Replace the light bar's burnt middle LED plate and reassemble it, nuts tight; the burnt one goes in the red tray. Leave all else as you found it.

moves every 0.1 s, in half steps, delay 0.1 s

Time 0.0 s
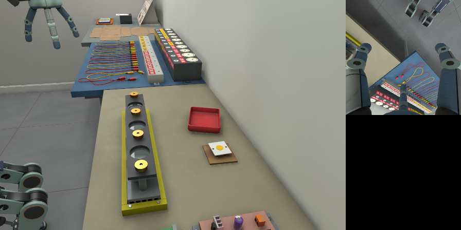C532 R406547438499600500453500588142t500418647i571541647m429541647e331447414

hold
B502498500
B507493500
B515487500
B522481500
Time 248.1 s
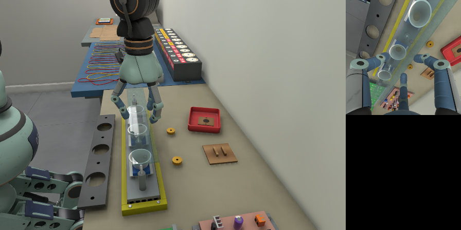C532 R480575372500600500598500518058t500458647i529517646m470518646e416457393

Rt500512498m501492499
R500500500
hold
hold
R503508501500502500500t500511498i501495499m500493499
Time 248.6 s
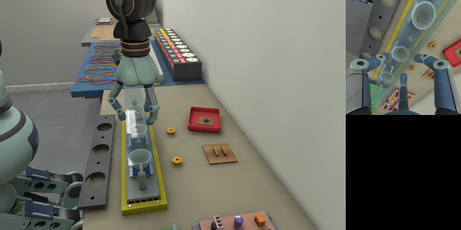C532 R480575372500600500598500518058t500458647i529517646m470518646e416457393

R503516501500504500500m500494499
R502526499
R500532500m501493499
R500530500t500513497i499493499m502492498
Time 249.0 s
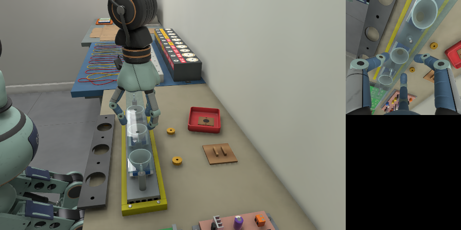C532 R480580371500600500599500516059t500458647i529517646m470518646e419458392

R500524500t500514497m503491498
R500518500m503490498
R500510500i499492499
Ri500493499m502491499
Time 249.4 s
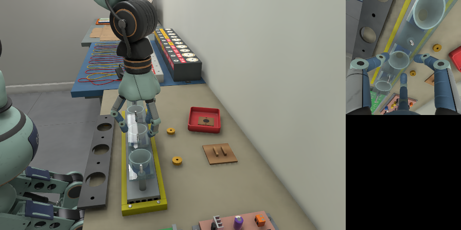C532 R480585372500600500599500516058t500458647i529517646m470518646e422460392

Rt500513497
hold
Ri501494499m501492498
Rt500512498m501492499
hold
R500502500t500510498i499496499m502495499
Rt500503500i500498500m501498500
Rt500499500i501500500m499500500
Rt500497500i503501500m497501500
Rt500495500i505502500m495502500
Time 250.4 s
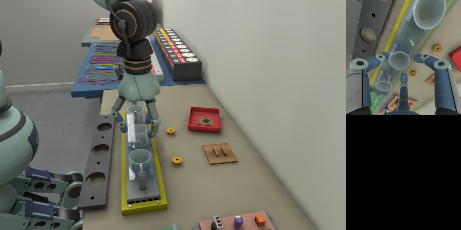C532 R480585372500600500599500516061t500455647i530518646m470519646e422460392

Rt500492499i513506500m488505500
Rt500495500i510505501
Rt500501500m493503501
Rt500503500
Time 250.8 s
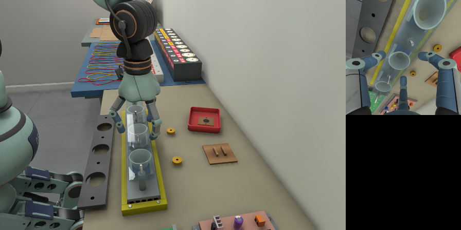C532 R480585372500600500599500516080t500450647i540523646m459524646e422460392

hold
hold
R500490500
R500478500
R500460500
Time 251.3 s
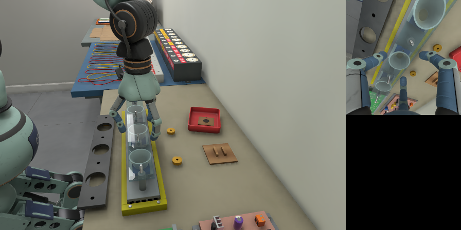C532 R480584372500600500599500516079t500452646i541524647m458524647e421459392

R498448501t500495500i505503500m496502500
R496456500
R490472498
R473486496
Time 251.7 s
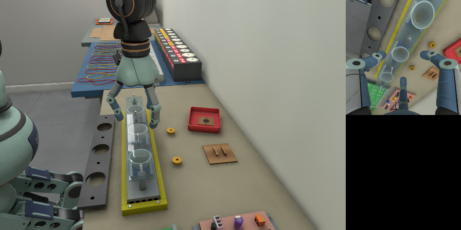C532 R479574372500600500599500516087t500448646i545526647m456526647e415456393

R451496492
R428500487500502500500
R417502486
R425516489498502501500
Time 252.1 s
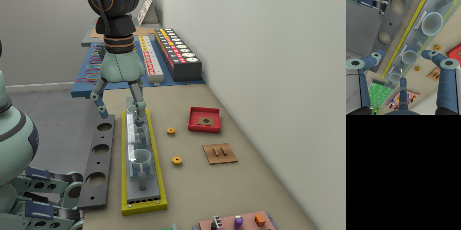C532 R467573369500600501599500516089t500447646i546526647m455526647e406452395

R439534491
R465550493
R485558497
R495556498
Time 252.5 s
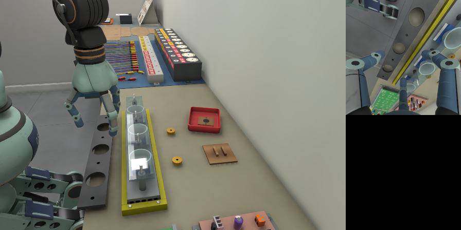C532 R456582368500600500599500515089t500447646i546526647m455526647e408453393

R498550501
R500540500
R500528500
R500520500
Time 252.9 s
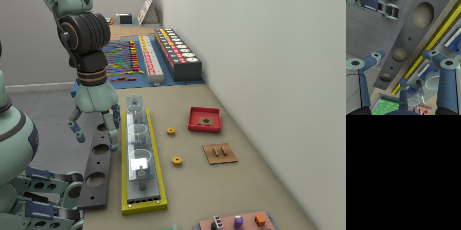C532 R456591368500600500599501515089t500447646i546526647m455526647e414455391

R500512500
R500506500
hold
hold
